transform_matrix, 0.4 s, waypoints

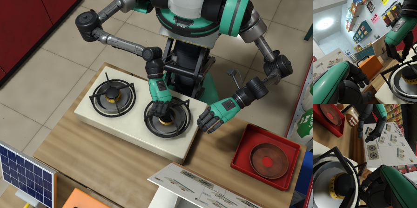R 547 55 171, 40 -11 -91, 57 81 15, 0, tips 16 41 123, 21 55 126, 1 54 124, -12 49 121, -27 52 110. L 549 229 201, 41 -39 -83, -69 47 -56, 14, tips 15 -32 124, 21 -61 125, 4 -61 126, -12 -62 121, -28 -64 109. Base. Camera 1040 279 1150, -46 -22 -86, -38 93 -3
right matrix: -0.720 0.566 0.401 0.547 0.574 0.811 -0.113 0.055 -0.389 0.149 -0.909 0.171; gripper: 0.000; thumb: 0.016 0.041 0.123; index: 0.021 0.055 0.126; middle: 0.001 0.054 0.124; ring: -0.012 0.049 0.121; little: -0.027 0.052 0.110
left matrix: -0.604 -0.685 0.406 0.549 -0.793 0.470 -0.388 0.229 0.075 -0.557 -0.827 0.201; gripper: 0.014; thumb: 0.015 -0.032 0.124; index: 0.021 -0.061 0.125; middle: 0.004 -0.061 0.126; ring: -0.012 -0.062 0.121; little: -0.028 -0.064 0.109
base: 0.000 0.000 0.000

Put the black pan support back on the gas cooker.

right matrix: -0.644 0.647 0.409 0.546 0.645 0.746 -0.165 0.058 -0.412 0.158 -0.898 0.163; thumb: 0.018 0.078 0.102; index: 0.018 0.027 0.110; middle: 0.005 0.040 0.117; little: -0.027 0.053 0.110
left matrix: -0.605 -0.685 0.406 0.548 -0.793 0.470 -0.388 0.229 0.075 -0.557 -0.827 0.201; index: 0.021 -0.062 0.125; ring: -0.012 -0.061 0.121
base: 0.000 0.000 0.001
